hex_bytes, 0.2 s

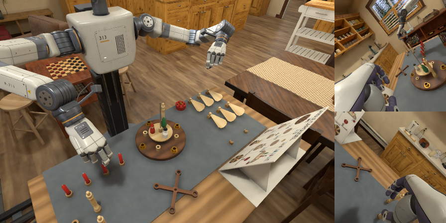R -199 502 339, 0 100 1, 74 1 -67, 31, tips 15 24 124, 23 69 125, 7 70 125, -10 40 66, -21 39 59. L 205 456 795, -17 91 -37, 37 41 83, 18, tips 17 -24 107, 17 -70 108, 7 -44 74, -10 -40 66, -21 -39 59. Base. Camera 746, 1 68 74, 100 -2 0

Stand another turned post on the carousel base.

5FD9108B17F5800889AD5800800800800800800800800800800800800800800800800800800800800800CFE800800800800800800800800800800800800800800800800800800
